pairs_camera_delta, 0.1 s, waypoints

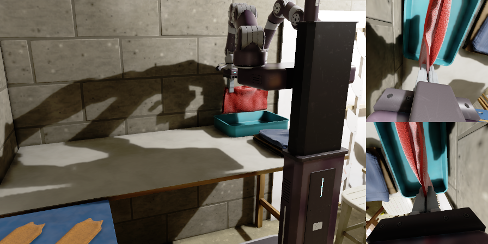R 462 -213 1844, 1 96 28, -33 -26 91, 8. L 275 -185 1773, 2 96 27, 33 25 -91, 8. Base. Camera 1342, -2 -96 -27

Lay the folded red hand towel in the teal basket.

R: position x=+0 y=+4 z=+20 rotation rx=-1.2 ry=-0.4 rz=-0.4 grip=-3 | L: position x=+0 y=+4 z=+20 rotation rx=-0.6 ry=+0.1 rz=-0.5 grip=-3 | base forward=+0 left=-1 turn_left=+0.0
